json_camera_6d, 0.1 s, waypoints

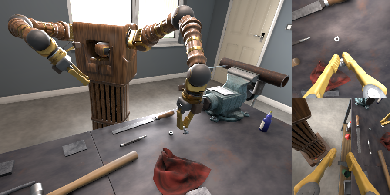R -259 -74 709, 56 60 57, 37 43 -82, 28. L 140 103 645, -12 83 54, 87 -18 47, 8. Camera 457, 6 -89 -45
{"right": {"position": [-0.259, -0.074, 0.709], "rotation": [0.737, -0.675, -0.018, 0.371, 0.427, -0.825], "gripper": 0.028}, "left": {"position": [0.140, 0.103, 0.645], "rotation": [-0.486, -0.529, 0.696, 0.865, -0.178, 0.469], "gripper": 0.008}}

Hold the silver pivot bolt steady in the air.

{"right": {"position": [-0.223, -0.042, 0.709], "rotation": [0.639, -0.741, -0.205, 0.128, 0.366, -0.922], "gripper": 0.028}, "left": {"position": [0.093, 0.087, 0.641], "rotation": [-0.848, -0.419, 0.325, 0.485, -0.364, 0.795], "gripper": 0.006}}
